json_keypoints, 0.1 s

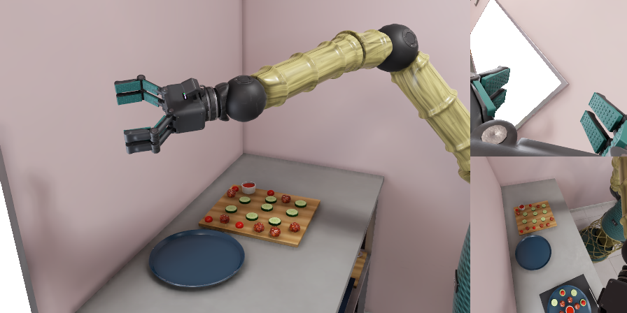R 850 351 1376, 81 58 -5, 54 -71 45, 112. Base. Camera 384 1049 1659, 31 -86 -41, -94 -33 -1
{"arm": {"points": [752.1, 281.2, 1382.3, 813.9, 398.1, 1347.0, 885.1, 303.9, 1405.9]}, "base": [0.0, 0.0, 0.000]}

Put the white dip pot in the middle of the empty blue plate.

{"arm": {"points": [763.6, 248.7, 1359.3, 807.9, 370.4, 1314.9, 890.4, 294.1, 1383.9]}}
